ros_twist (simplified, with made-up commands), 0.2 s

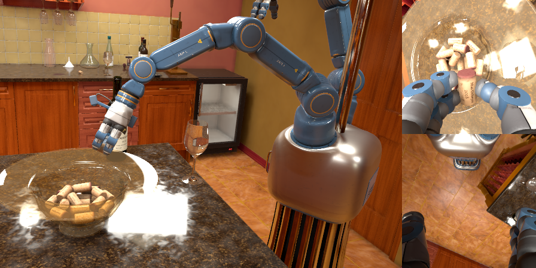R 307 44 544, 0 0 -100, 0 100 0, 115, tips 0 -72 116, 15 70 117, -15 70 117. L 386 751 194, 11 50 -86, 64 -70 -32, 18, tips 0 19 115, 15 -22 117, -15 -22 117. Camera -326 1396 576, 51 -79 -33, -82 -57 9

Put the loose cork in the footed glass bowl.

right_twist: {linear: {x: 0.000, y: 0.000, z: 0.000}, angular: {x: 0.00, y: 0.00, z: 0.00}}
right_gripper: {position: 0.115}
right_thumb: {thumb_x: 0.000, thumb_y: 0.000, thumb_z: 0.000}
right_index: {index_x: 0.000, index_y: 0.000, index_z: 0.000}
right_middle: {middle_x: 0.000, middle_y: 0.000, middle_z: 0.000}
left_twist: {linear: {x: -0.054, y: 0.180, z: -0.092}, angular: {x: 0.18, y: -0.24, z: 0.62}}
left_gripper: {position: 0.003}
left_thumb: {thumb_x: 0.000, thumb_y: 0.000, thumb_z: 0.000}
left_index: {index_x: 0.000, index_y: 0.000, index_z: 0.000}
left_middle: {middle_x: 0.000, middle_y: 0.000, middle_z: 0.000}
